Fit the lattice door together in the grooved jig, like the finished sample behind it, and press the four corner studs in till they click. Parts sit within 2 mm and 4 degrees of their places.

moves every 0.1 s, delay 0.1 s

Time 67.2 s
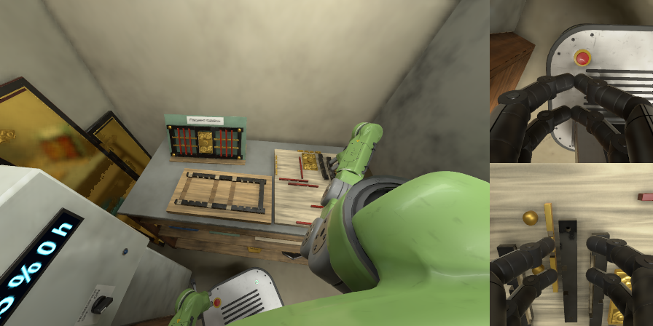C551 R615669373500600500401500510029t518477646i518523647m482523647r482477647e572615307 L452756246500600500592500539000t518509646i518496646m482493646r482506646e447643186 E478550

B514493498
hold
hold
hold
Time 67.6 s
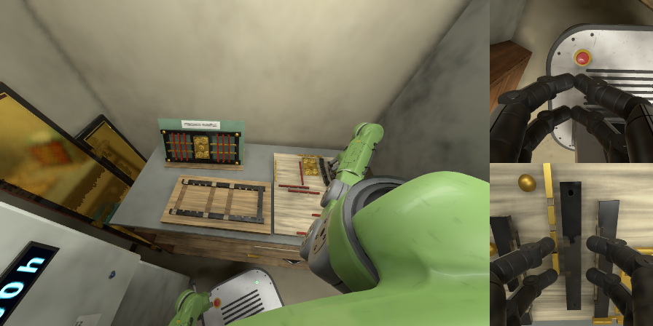C551 R615668371500600501401500510029t518477646i518523647m482523647r482477647e572615308 L452756245500600500592500539000t518509646i518496646m482493646r482506646e447643187 E478550

hold
Lm500504499
hold
hold
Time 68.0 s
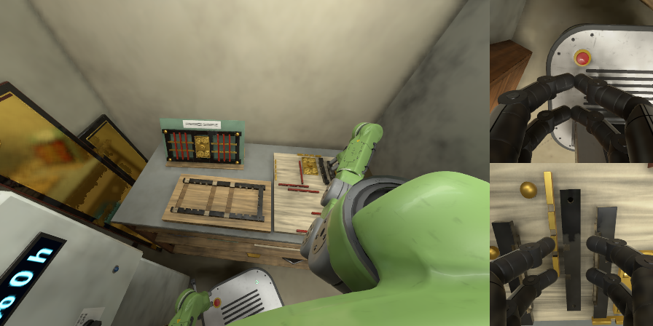C551 R615669372500600500401500510029t518477646i518523647m482523647r482477647e572615308 L452756245500600500592500539000t518509646i518496646m482493646r482506646e447643187 E478550

hold
hold
hold
R497501495t500499501i500501500m500501500r500499500
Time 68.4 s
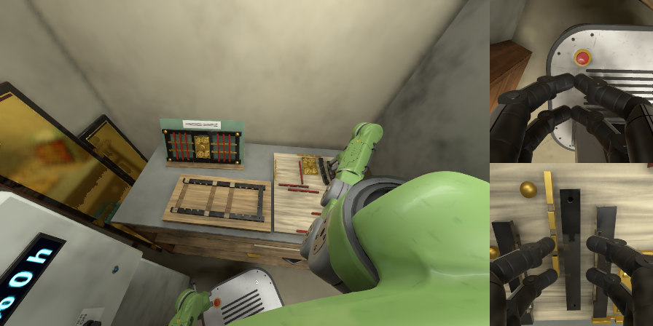C551 R615669372500600500401500510029t518477646i518523647m482523647r482477647e572615309 L452756246500600500592500539000t518509646i518496646m482493646r482506646e447643188 E478550

R494502488t500497501i500503500m500503500r500497500
R490502478
R487503471t500498500
R485504468t500497500i500504500m500504500r500496500
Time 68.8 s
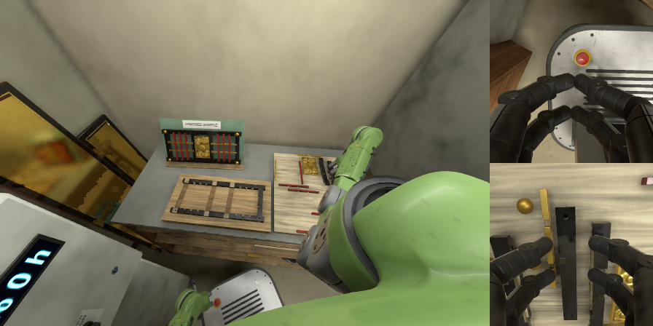C551 R612670366500600500401500510034t518475647i518525647m482525647r482475647e570618304 L451756245500600500592500539000t518509646i518496646m482493646r482506646e447643187 E478550

R485505468t500498500i500502500m500502500r500498500
R485505469t500496500i500505500m500504500r500496500
R487506471t500498500i500502500m500501500r500499500
R490509479t500497500i500503500m500503500r500497500
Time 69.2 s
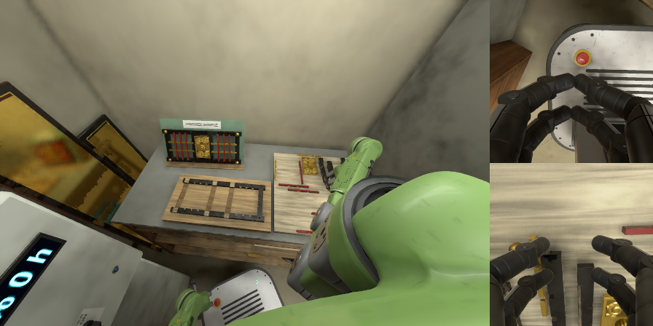C551 R606672352500600501401500510042t518471647i518529647m482529647r482471647e561624290 L452756245500600500592500539000t518509646i518496646m482493646r482506646e447643188 E478550

R494511487
R497510494
R499508498
R500504502
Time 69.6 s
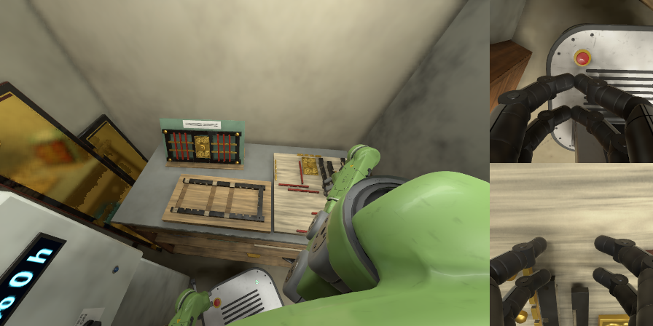C551 R604676348500600500401500511045t518469647i518530647m482530647r482470647e559627287 L452756245500600500592500539000t518509646i518496646m482493646r482506646e447643188 E478550

R500501505
R500499508
R501499511
R501499513
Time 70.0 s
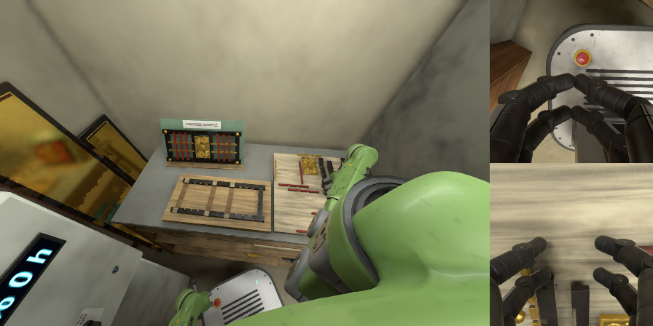C551 R605677352500600500401500510045t518469647i518531647m482531647r482469647e561626290 L452756245500600500592500539000t518509646i518496646m482493646r482506646e447643188 E478550

R501499513
R501499513
R500499512
R500499509
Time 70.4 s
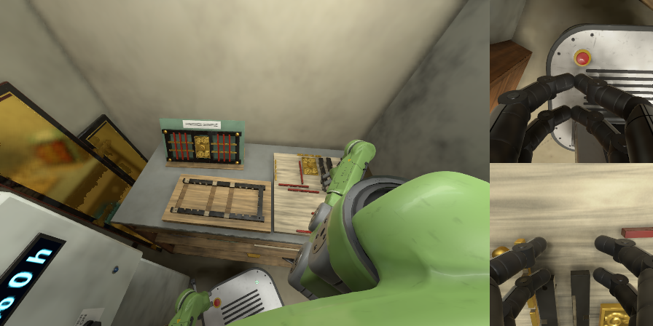C551 R605677357500600500401500510045t518469647i518531647m482531647r482469647e563625294 L452756245500600500592500539000t518509646i518496646m482493646r482506646e447643188 E478550

R501499506
R501499503
hold
hold
